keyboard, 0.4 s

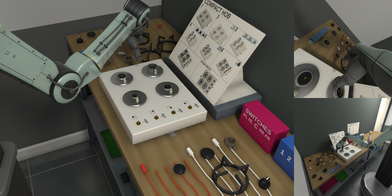R -43 630 1039, 19 98 6, -30 0 95, 48, tips 20 10 149, 20 103 150, 8 52 89, -13 48 80. Base. Camera 1559, 0 64 77, 100 -1 0

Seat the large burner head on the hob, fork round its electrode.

> a19 f7 w12 e16 j2 x1
